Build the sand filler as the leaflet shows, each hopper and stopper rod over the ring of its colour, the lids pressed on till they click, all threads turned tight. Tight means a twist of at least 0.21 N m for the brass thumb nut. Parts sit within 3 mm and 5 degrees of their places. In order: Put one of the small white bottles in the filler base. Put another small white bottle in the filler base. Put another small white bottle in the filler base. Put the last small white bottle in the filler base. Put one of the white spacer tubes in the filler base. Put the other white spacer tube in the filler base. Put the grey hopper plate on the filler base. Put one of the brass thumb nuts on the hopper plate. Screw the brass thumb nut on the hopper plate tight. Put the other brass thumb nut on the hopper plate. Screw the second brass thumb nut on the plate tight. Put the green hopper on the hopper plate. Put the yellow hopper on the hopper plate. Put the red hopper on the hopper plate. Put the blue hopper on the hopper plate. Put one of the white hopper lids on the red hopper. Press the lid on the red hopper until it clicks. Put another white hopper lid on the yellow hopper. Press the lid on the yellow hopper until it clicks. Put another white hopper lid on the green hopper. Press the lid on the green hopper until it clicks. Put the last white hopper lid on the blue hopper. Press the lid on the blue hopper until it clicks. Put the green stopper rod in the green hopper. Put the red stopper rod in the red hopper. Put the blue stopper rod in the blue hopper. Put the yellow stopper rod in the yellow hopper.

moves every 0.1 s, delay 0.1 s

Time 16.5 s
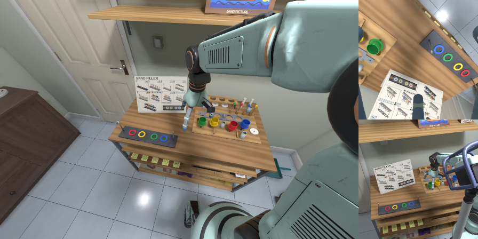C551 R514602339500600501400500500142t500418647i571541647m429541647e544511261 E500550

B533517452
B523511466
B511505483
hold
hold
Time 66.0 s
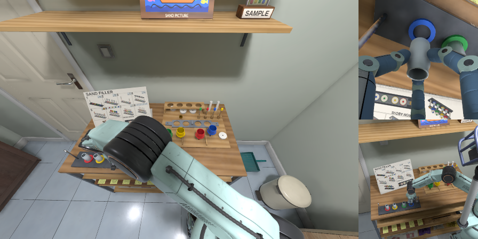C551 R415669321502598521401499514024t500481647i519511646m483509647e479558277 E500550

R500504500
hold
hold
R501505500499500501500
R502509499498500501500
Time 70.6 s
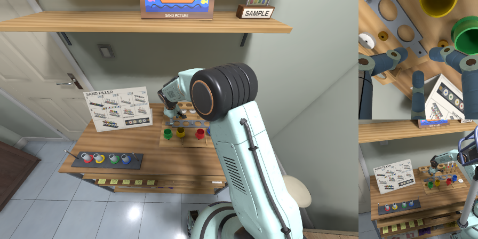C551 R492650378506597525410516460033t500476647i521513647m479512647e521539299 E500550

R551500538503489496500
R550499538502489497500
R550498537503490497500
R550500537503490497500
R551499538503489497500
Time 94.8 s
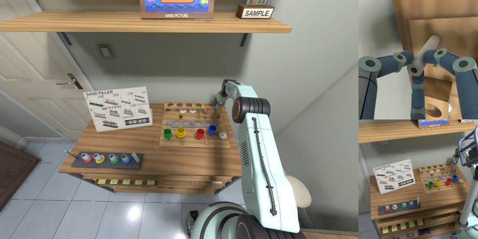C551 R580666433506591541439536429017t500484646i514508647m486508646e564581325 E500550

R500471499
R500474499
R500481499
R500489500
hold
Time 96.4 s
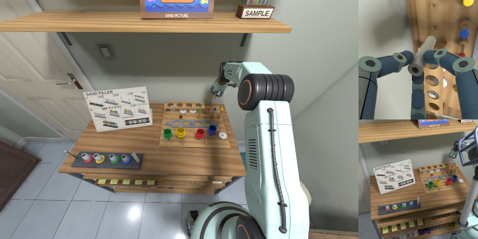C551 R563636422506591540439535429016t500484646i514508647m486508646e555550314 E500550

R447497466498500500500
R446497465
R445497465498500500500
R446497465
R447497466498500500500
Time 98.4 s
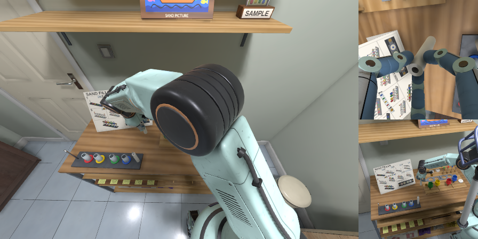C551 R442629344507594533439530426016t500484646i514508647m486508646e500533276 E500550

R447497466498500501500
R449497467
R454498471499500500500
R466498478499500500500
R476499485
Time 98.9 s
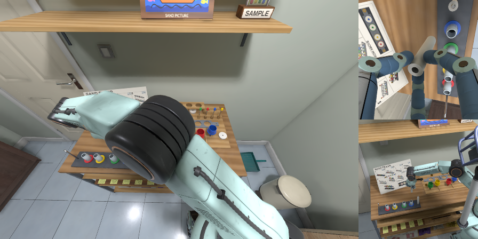C551 R417627328507595531439529426016t500484646i514508647m486508646e488542272 E500550

R489499493
R497500498
hold
hold
B500501500
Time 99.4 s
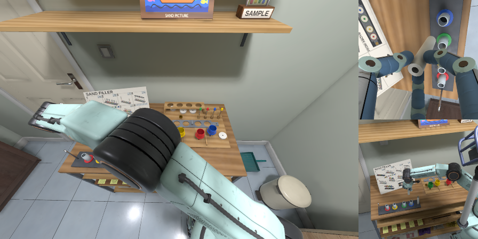C551 R411627324507595530439528426016t500484646i514508647m486508646e484545270 E500550

B500504500
B500508500
B500513500
B500517500
B499520500
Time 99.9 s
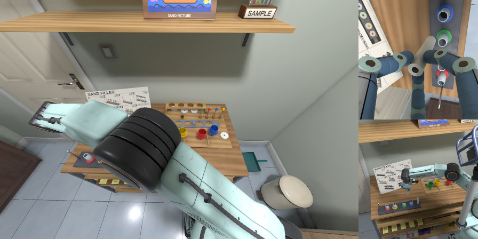C551 R411627324506595530439528426016t500484646i514508647m486508646e484545270 E500550

B499523500
B500526500
B500530500
B499533500
B499534500
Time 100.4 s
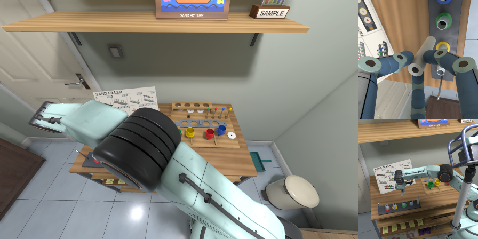C551 R410627324506595530439528426016t500484646i514508647m486508646e485545270 E500550

B499536500
Rt500503499i495496497 B500538500
B500538500
B499538501
B499538501
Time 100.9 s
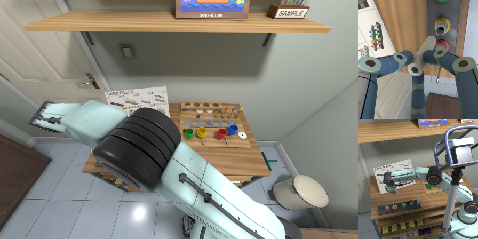C551 R411627324506595530439528426016t500484646i514507646m486508646e486545270 E500550

B499537500
B500535500
B500534500
Ri494498497m504497498 B500533500
B499531500
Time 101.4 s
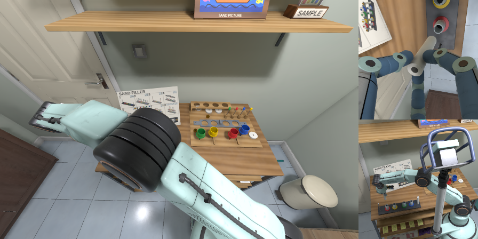C551 R411627324506595530439528426016t500484646i514507646m486508646e485545270 E500550

B499527500
B499524500
B500520500
B500517500
B500513500
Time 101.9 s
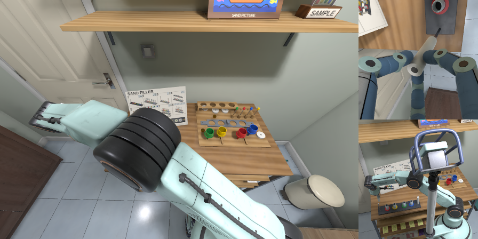C551 R411627324506595530439528426016t500484646i514508646m485508646e485545270 E500550

B500509500
B500505500
hold
hold
hold
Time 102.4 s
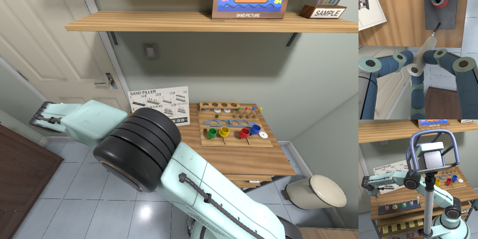C551 R411627324507595530439528426016t500484646i514508646m485508646e484545270 E500550

R501499502i495497498m505498498
R501499503
R501499502
hold
hold
hold
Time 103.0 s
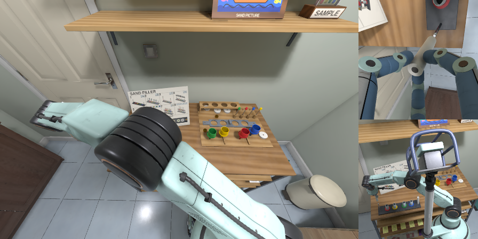C551 R411627325506595530439528426016t500484646i514508646m486508646e484545271 E500550

R499508500
R499516500
R499519500
R500518500
R500516500
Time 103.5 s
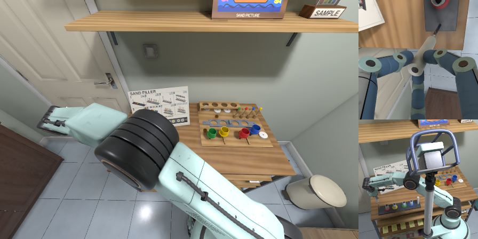C551 R411634325506595530439528426016t500484646i514508646m486508646e483548271 E500550

R500514500
R500512500
R500512500
R500507500
hold
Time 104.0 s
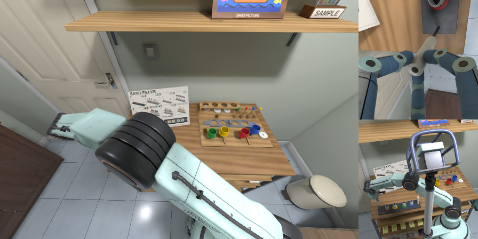C551 R411640325506595530439528426016t500484646i514508646m486508646e481550272 E500550

hold
R500510500
R500520500
R500525500
R500526500
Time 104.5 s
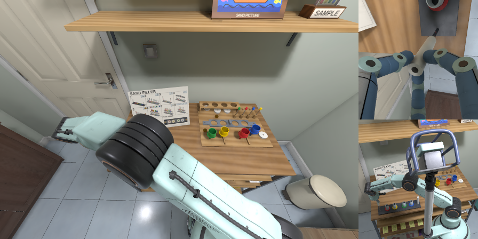C551 R411646325506595530439528426016t500484646i514508646m486508646e480551272 E500550

R500528500
R499527500
R500528500
R500526500
R500522500
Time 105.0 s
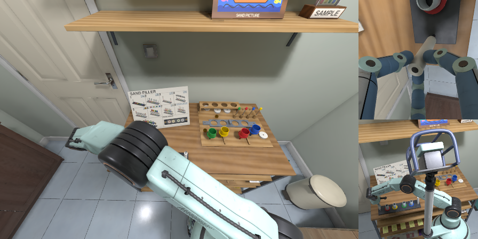C551 R411661325507595530439528426016t500484646i514508646m486508646e477558274 E500550

R500516500
R500509500t500504498i495498498m504496498
hold
hold
Rt500503499i496499498m503498499
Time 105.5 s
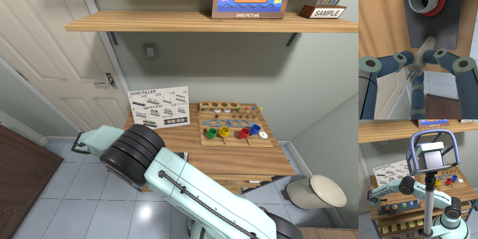C551 R411667325506595530439528426016t500484646i514508647m485508646e475562275 E500550

Rt500501500i499499500m501499500
Rt500499500i501500500m499501500
Rt500497500i503501500m498502500
Rt500495500i505502500m496503500
Rt500494500i506503500m495503500
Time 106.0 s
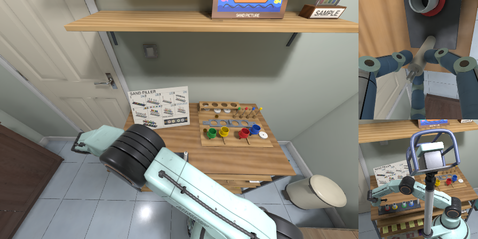C551 R411667325506595530439528426020t500482646i516509647m484509647e475562275 E500550

Ri504503500
Rm498501500
hold
hold
R500490500
R500478500
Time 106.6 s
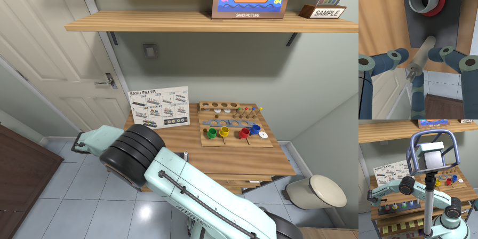C551 R411666325506595530439528426031t500477646i520512647m480511647e476561275 E500550

R501465500
R504459502500501500500
R513464508500502500500
R524477514499504500500t500498501i501501500m499501500
R537489523498506501500
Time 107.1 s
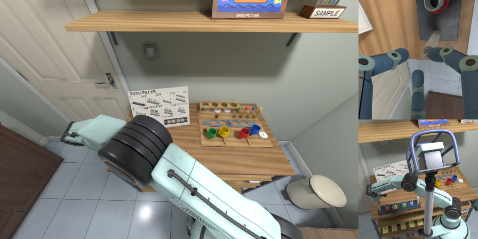C551 R413650326507595530438528427031t500477646i521512647m480511647e481552274 E500550

R549496530497507501500
R556500533497508500500t500499500m499501500
R557500534497509500500
R556500533497509501500
R556500533497508501500
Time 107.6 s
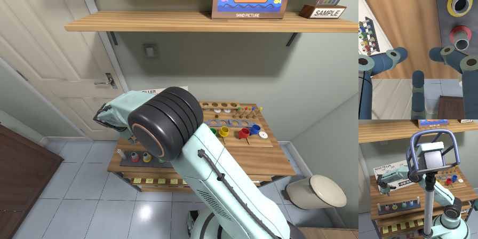C551 R442647343509597524427523435034t500475647i521513647m478513647e498540284 E500550

R557500533497508500500
R557501532498509501500
R558503531498509501500
R559503530498509501500
R558504528497509501500
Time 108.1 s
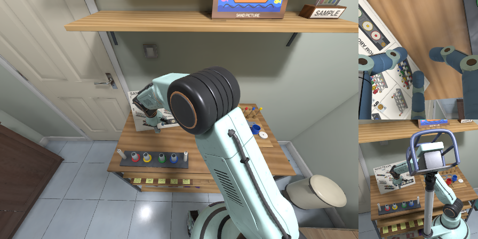C551 R471648359510598518418518446034t500475647i521513647m478513647e511537291 E500550

R560506528497509501500
R560507526498508501500
R562508524498508501500
R561509521498508501500
R562511521498509502500
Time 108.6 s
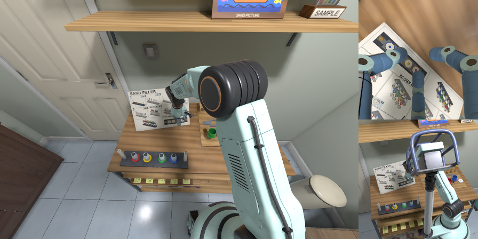C551 R503651373509599512410513459034t500475647i521513647m478513647e526538300 E500550

R561512519498509502500
R563513518498509501500
R561514516498508501500
R561515514499508502500
R563516513499508502500
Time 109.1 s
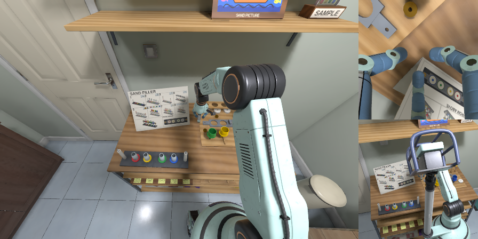C551 R537658383507600506404508474034t500475647i521513647m478513647e542544309 E500550

R563516513499508502500
R562516512498508502500
R563517512498508502500
R563517512499508502500
R562517512499508502500
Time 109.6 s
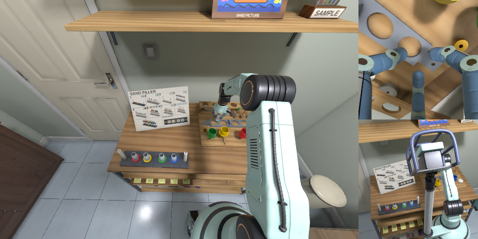C551 R571667389503600501401503489034t500475647i521513647m478513647e561555316 E500550

R555515511499507501500
R545514509500506501500
R529515506500504501500
R513516503500502500500
R504510501
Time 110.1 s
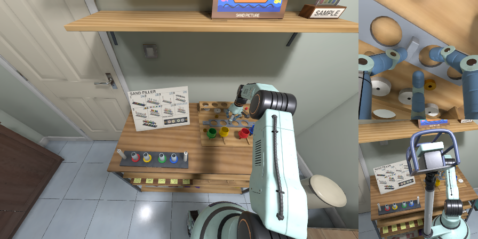C551 R598675394499600499400499500034t500475647i521513647m478513647e576572321 E500550

hold
hold
hold
R498507503501501500500
R497514506
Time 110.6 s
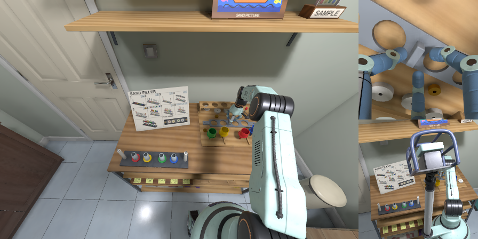C551 R599678395500600500400500501034t500475647i521513647m478513647e576574321 E500550

R498516505
R500513502
R500508500
hold
hold
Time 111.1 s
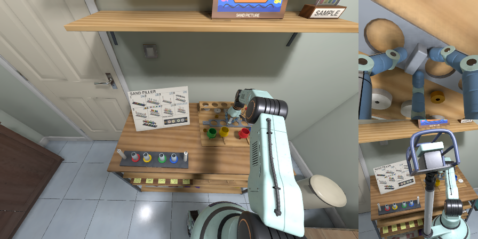C551 R598685396500600500400500502034t500475647i521513647m478513647e576580323 E500550

Rt500505500i496497500m505497500
hold
Rt500505500i496497500m505497500
Rt500505500i495497500m505497500
Rt500501499i499499499m502499499
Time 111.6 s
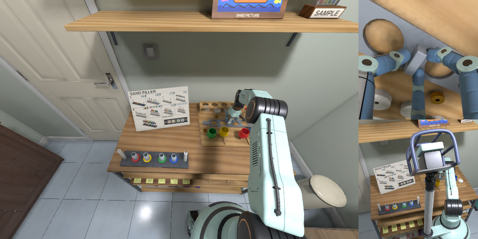C551 R598685396500600500400500502024t500480647i518510647m483510647e576580323 E500550

Rt500509496i489494494m512493494
Rt500518491i478487486m522487486
Rt500526484i470482477m530482476
Rt500529482i474482478m526481477
Ri480483483m520482482
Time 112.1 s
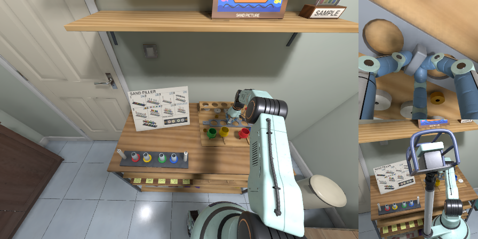C551 R598685396500600500400500502007t500483645i506507642m495507642e576580323 E500550

Rt500526485i483483485m518482484
Rt500525485i484483486m516482485
Rt500524486i486483487m515483486
R500498500t500523487i488483489m513483488
R500489500m512483488
R500477500i489484490m511483489
R500462500t500523487i490484490m510484489
R499450499i492484491m509484490
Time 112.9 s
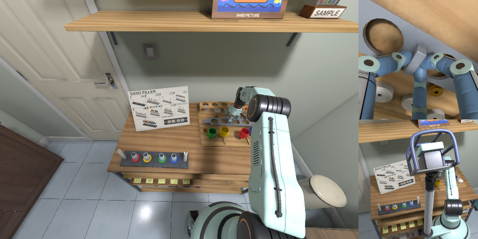C551 R598678396500600501400500502007t500483646i506507642m494506643e576576322 E500550

R497445498t500522488i493485492m508484491
R492447495t500520490i486489489m515488488
R481460490
R469473484m514489489
R457485477499501500500t500519490i487489490
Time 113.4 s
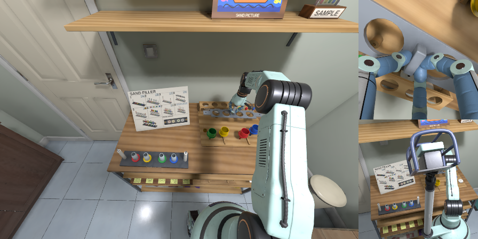C551 R592653393500600501400500502008t500482646i506507642m494507643e572558316 E500550

R449492473t500518491i488489491m512489490
R444495471i489490491m512489491
R444496470t500517491m512490491
R443495470i489490492
R443495470t500517492m511490492
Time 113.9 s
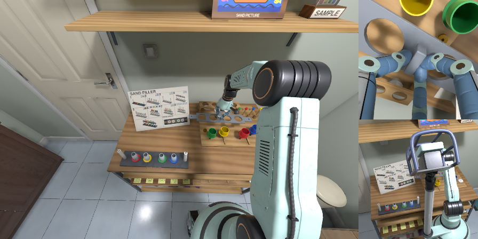C551 R564649378500600500400500503008t500482646i506507642m494507643e559540306 E500550

R445495471i490491492
R444495470
R444495470
R445496471t500515492i491491493m509491492
R445496472500501500500t500515493i492492494m509491493
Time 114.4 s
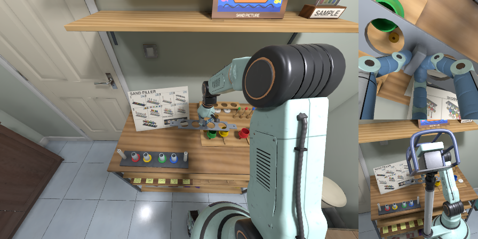C551 R533646362500600501400500503008t500482646i506507643m494507643e545529295 E500550

R445495471t500514493m508492494
R443495470i493492494
R443495470
R444495471
R445496472
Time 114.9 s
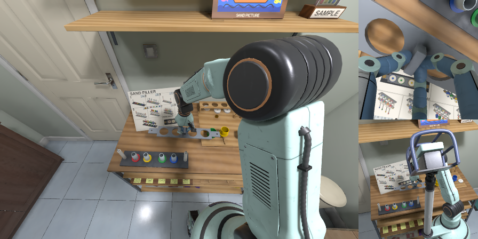C551 R502644346501600501400501504008t500482646i506507642m494507643e532524286 E500550

R444496471
R444495471t500515493i491492494m509491493
R444495471499500501500
R446496472
R453497476
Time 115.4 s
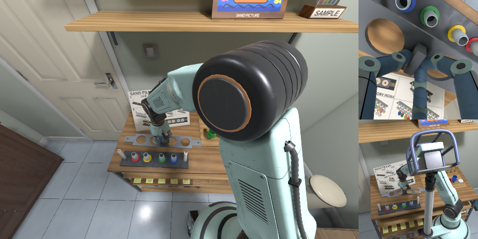C551 R472642330501600501400501504008t500482647i506507643m494507643e519524280 E500550

R464499481
R478505489t500514493i492492494m508492494
R490510495
R497508499
hold
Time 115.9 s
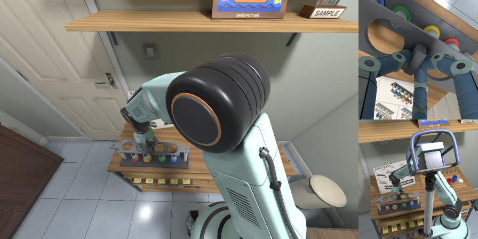C551 R458644323500600500400500504008t500482647i506507643m494507643e511527278 E500550

hold
hold
R500506500500500498500
R500511501500500497500
R500513501501500496500
R500512501501501497500
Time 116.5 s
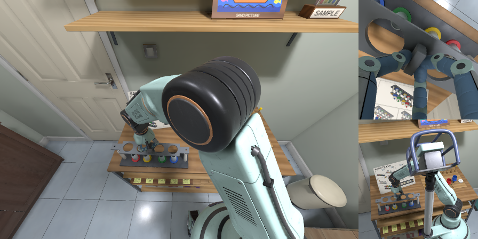C551 R458647323502600500400502504008t500482647i506507643m494507643e509529279 E500550

R500507500
R500502500500500499500
hold
hold
R500502499
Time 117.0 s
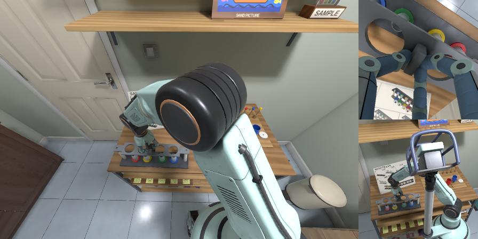C551 R458650323506600501400506504008t500482647i506507643m494507643e506531280 E500550

R500504499
R500506499
R500506499
R500506500
R500505500
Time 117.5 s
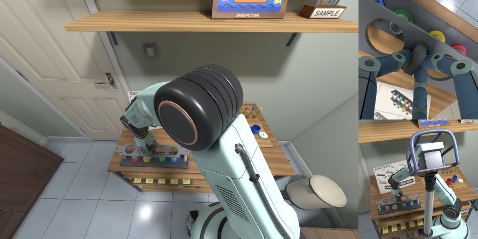C551 R458653323506600501400506504008t500482647i506507643m494507643e506532281 E500550

hold
hold
hold
R500502500
R500505500
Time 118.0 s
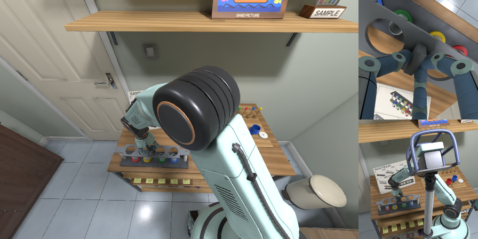C551 R458654323506600501400506504008t500482647i506507643m494507643e505533281 E500550

R500507500
R500506501
hold
R500500500
hold
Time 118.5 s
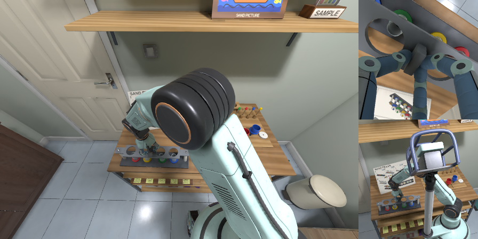C551 R458657323506600501400506504008t500482647i506507643m494507643e504534282 E500550

hold
R500501500t500507497i496496497m504496497
Rt500500499i499500500m501500500
Rt500498500i502501500m498501500
Rt500496500i504502500m496502500
Rt500493500i508504501m491504501
Rt500493500i511504503m488504503
Rt500497500i510503503m489503503
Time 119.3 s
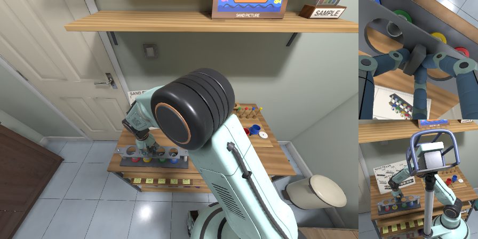C551 R458657323506600501400506504017t500478647i510509643m490509643e504534282 E500550

Ri507502502
Ri504501501m496501501
Rt500501500i503500501
Ri502500501
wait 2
R500491500m499500500
